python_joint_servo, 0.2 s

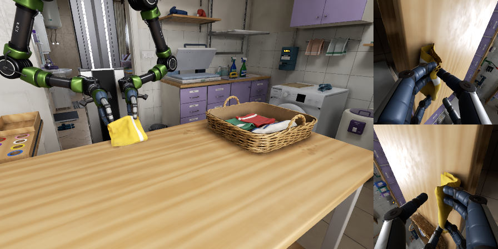R joints -60 -35 116 -88 -53 -78, 356 -65 980, 67 14 -73, -74 0 -68, 30, tips 0 -24 145, 12 23 146, -12 23 146. L joints -68 -33 113 -89 -61 -76, 345 42 972, 69 -14 -71, 72 0 70, 0, tips 0 8 146, 12 -6 148, -12 -7 147. Torso joints 773. Base. Camera 1187 -195 1263, -79 49 -36, 53 85 0
right.servo_j([-1.039, -0.617, 2.027, -1.539, -0.923, -1.359])
right.gripper.move(0.030)
right.move_thumb(0.000, -0.024, 0.145)
right.move_index(0.012, 0.023, 0.146)
right.move_middle(-0.012, 0.023, 0.146)
left.servo_j([-1.183, -0.571, 1.966, -1.555, -1.067, -1.326])
left.gripper.move(0.000)
left.move_thumb(0.000, 0.008, 0.146)
left.move_index(0.012, -0.006, 0.148)
left.move_middle(-0.012, -0.007, 0.147)
torso.move(0.773)
base.move(0.000, 0.000, 0.000)

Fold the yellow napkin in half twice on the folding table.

right.servo_j([-0.945, -0.603, 2.082, -1.321, -0.838, -1.558])
right.move_middle(-0.012, 0.024, 0.146)
left.move_thumb(0.000, -0.010, 0.137)
left.move_index(0.012, 0.009, 0.141)
left.move_middle(-0.012, 0.008, 0.141)
